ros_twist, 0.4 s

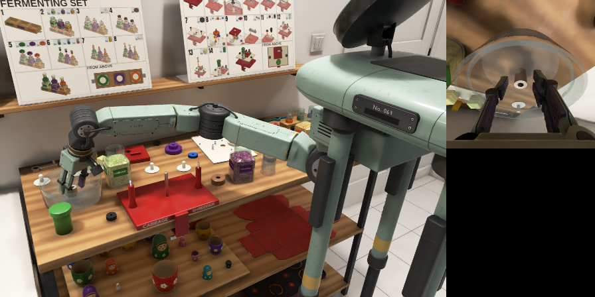R 666 598 44, 32 19 -93, -50 87 0, 48. Base. Camera -340 696 632, 76 -47 -44, -52 -86 3

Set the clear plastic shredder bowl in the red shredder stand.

twist: {linear: {x: 0.000, y: 0.000, z: -0.001}, angular: {x: -0.01, y: -0.01, z: 0.00}}
gripper: {position: 0.002}
cmd_vel: {linear: {x: 0.000, y: 0.000}, angular: {z: 0.000}}
